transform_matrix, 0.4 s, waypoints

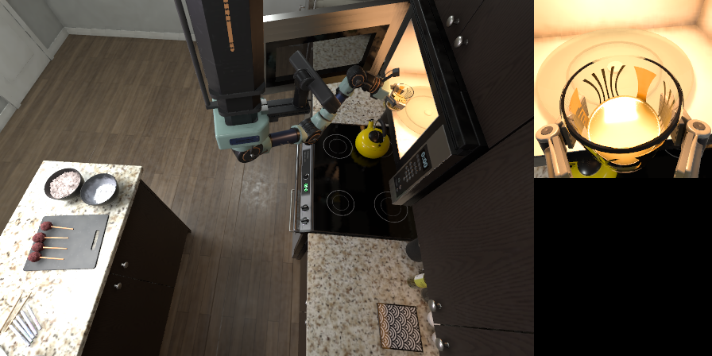R 692 106 1461, 88 -32 -35, -34 -94 1, 78. Base. Camera -6 -589 2277, 7 45 -89, 99 -16 0
matrix: 0.327 -0.340 0.882 0.692 -0.113 -0.940 -0.321 0.106 0.938 0.005 -0.346 1.461; gripper: 0.078
base: 0.000 0.000 0.000

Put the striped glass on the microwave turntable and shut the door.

matrix: 0.335 -0.195 0.922 0.791 -0.068 -0.981 -0.182 0.084 0.940 -0.002 -0.342 1.463; gripper: 0.068
